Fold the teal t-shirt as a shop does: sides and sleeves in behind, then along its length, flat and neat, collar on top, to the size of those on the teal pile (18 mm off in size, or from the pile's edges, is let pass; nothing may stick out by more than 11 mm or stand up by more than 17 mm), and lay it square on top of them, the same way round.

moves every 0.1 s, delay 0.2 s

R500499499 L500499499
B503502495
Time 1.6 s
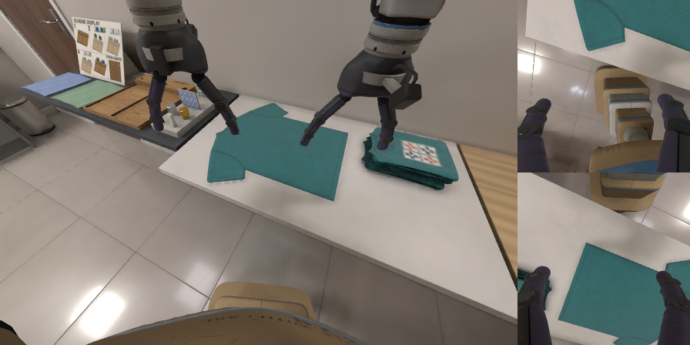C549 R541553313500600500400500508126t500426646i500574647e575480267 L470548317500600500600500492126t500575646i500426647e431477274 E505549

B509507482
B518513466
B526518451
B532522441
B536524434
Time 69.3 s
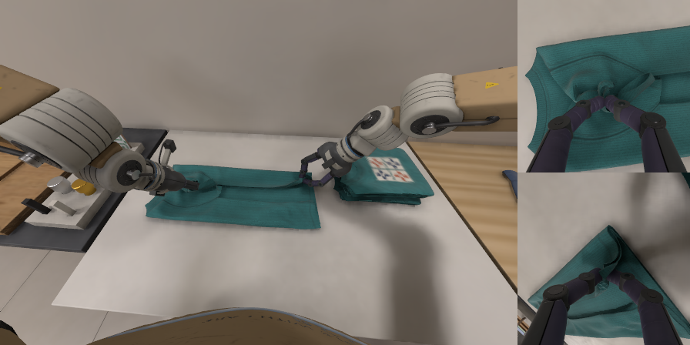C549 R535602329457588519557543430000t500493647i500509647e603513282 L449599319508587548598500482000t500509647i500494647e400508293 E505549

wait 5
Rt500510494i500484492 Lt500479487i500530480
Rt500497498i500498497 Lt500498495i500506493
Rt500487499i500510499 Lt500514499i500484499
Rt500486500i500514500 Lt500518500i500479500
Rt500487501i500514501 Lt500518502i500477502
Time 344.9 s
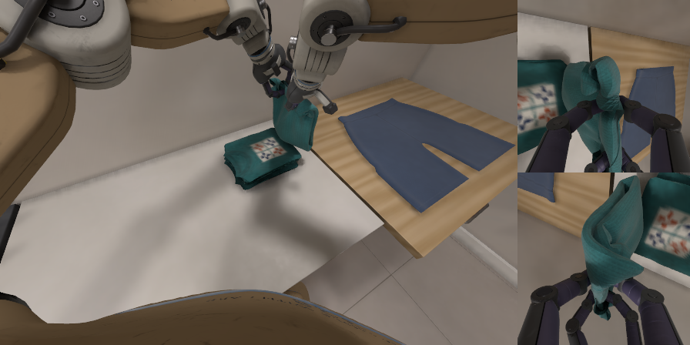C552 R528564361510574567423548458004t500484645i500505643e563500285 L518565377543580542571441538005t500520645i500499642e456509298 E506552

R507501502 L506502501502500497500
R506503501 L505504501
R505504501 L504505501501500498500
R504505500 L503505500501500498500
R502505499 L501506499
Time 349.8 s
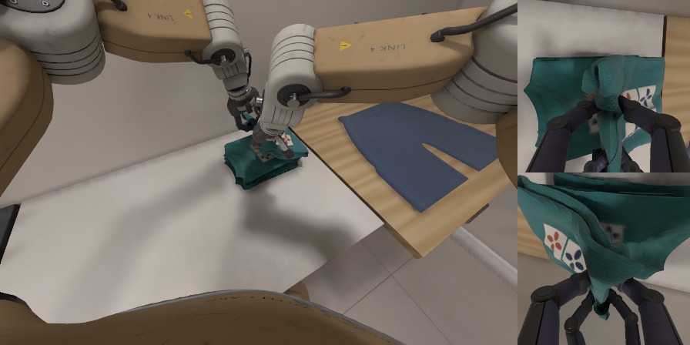C552 R504587348491582557414522454004t500484645i500505643e558513290 L494588364518594529584470545006t500520645i500498643e446509301 E506552

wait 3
R499499498499500501500 L498500497499500501500
R497500497 L497501497499500502500
R496501496499500502500 L496501497499500502500
R496501496499500503500 L496501496499500503500
R496502496499500503500 L495502496498500503500
R495503496499500503500 L495502496498500503500
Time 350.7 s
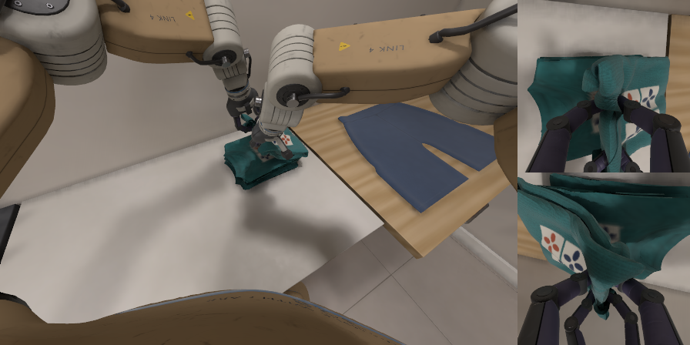C552 R503588347489583555414520454004t500484645i500505643e558514290 L493589363516595528585473546005t500520645i500498643e447509301 E506552

R495504496499500503500 L495503496499500504500e507509501
R495504496498500502500 L495504495498501504500e508509501
R496504496498500503500 L494505495498500504500e508511502
R496504496499500503500 L495505495498500504500
R496506496499500503500 L495506496498500504500
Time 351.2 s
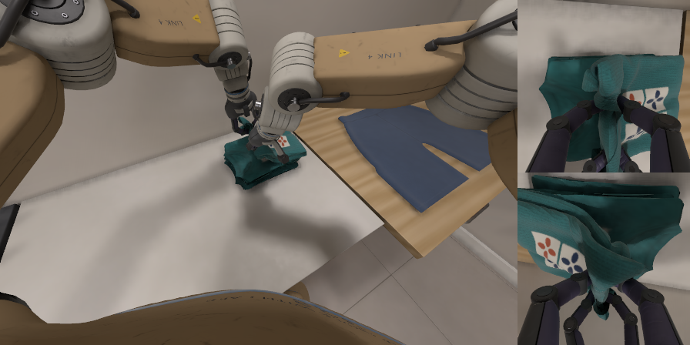C552 R500591346485583553413515453004t500484645i500505643e558516291 L490591362510596524586479546006t500520645i500498643e449511301 E506552

R495506495499500503500 L495506496498500504500
R496506496499500503500 L496506495498500504500
R497506497499500503500 L496506496499500504500
R498507497498500502500 L496506496499500503500i500529480
R498506497498500502500 L497506497499500503500e508513501
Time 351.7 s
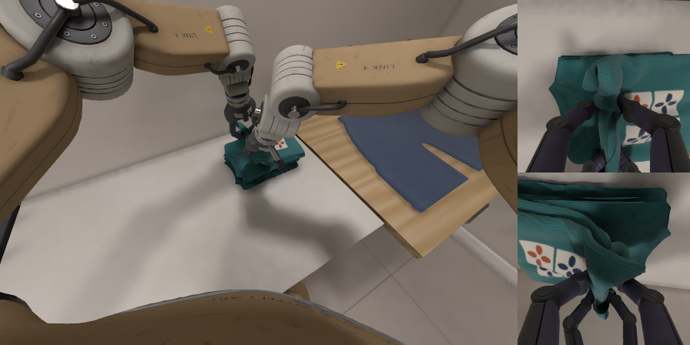C552 R497594344481584551412509453004t500485645i500505643e559519292 L488594360503598521587487547006t500519645i500498643e453514301 E506552

R497506497499500502500t500524488 L497506497499500503500e511514500
R498506497500500502500 L497506497499500503500e511515500
R498505497499500502500 L498506496499500502500e510513499
R499504498 L498505496499500502500e509508498
R499504498500500501500 L497504497499500502500t500476488e508506498
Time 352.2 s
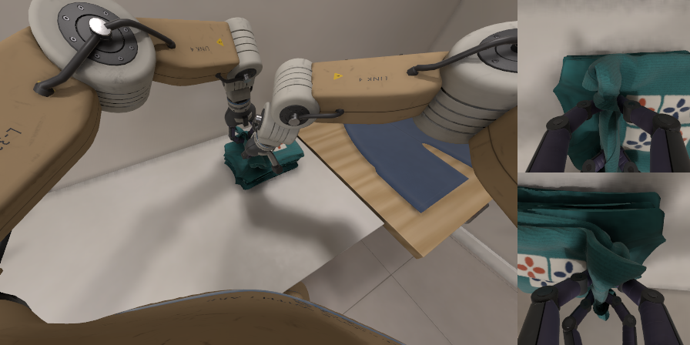C552 R496599343478584549412504453004t500485645i500505643e560522293 L486598360498598519588493547006t500519645i500498643e457519301 E506552

R499503498500500501500 L498503497e507509498
L499502497500500501500e506508499
Lt500476489e504504499
hold
hold
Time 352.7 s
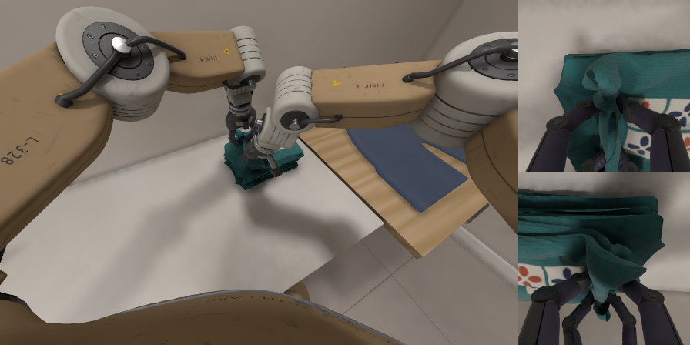C552 R495601343476584549412502453004t500485645i500505643e560524293 L486601359496598517588496547006t500519645i500497643e459521301 E506552

hold
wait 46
R499499498t500523488i500473483 L497499497t500477490i500528482
R498499497t500510495i500489494 L496499496t500489496i500511493
R497499497t500488501i500517503 L495500496t500509500i500482502
R497499497t500477501i500533503 L495500496t500520501i500465503
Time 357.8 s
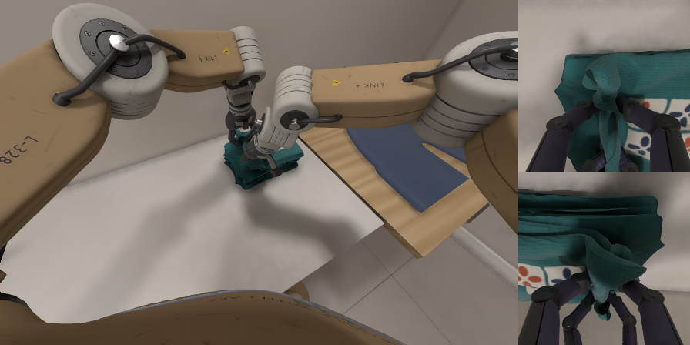C552 R495601343476584549412502453004t500485645i500505643e560524293 L485601359495598517588496547006t500519645i500497644e459521301 E506552

R498499498t500475501i500535503 L495499495t500522501i500463502
R498498498i500524501 L496498496t500519501i500474501
R498498497t500495500i500509500 L497499496t500512500i500490500
R498499497i500501500 L497499496i500499500
R498499498 L497499497t500503500
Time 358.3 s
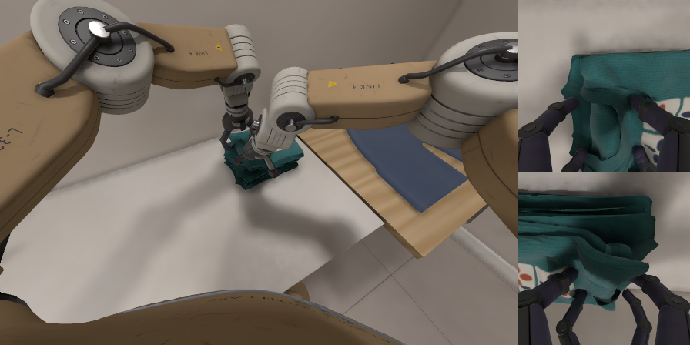C552 R493601342476584549412502453063t500459646i500540647e559524293 L483601358495598517588496547066t500542646i500460647e455519302 E506552

R498499498 L497499497t500500499
R498499497 L497499497t500498500
R498498497 L497499497t500497500
R498498497 L498499496t500496501
R498499498 L498499496t500496501
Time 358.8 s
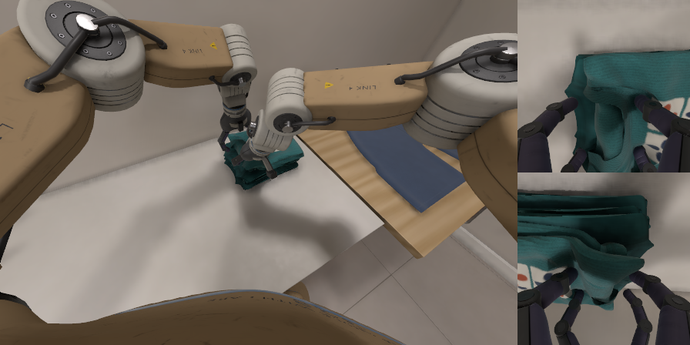C552 R492601341476584549412502453062t500460646i500539647e558524293 L482601358495598517588496547069t500545645i500460647e453518302 E506552

R498499498 L497498497t500496501
R498499497 L497498497t500496500
L498499497t500496500
hold
R500496499 L500497498
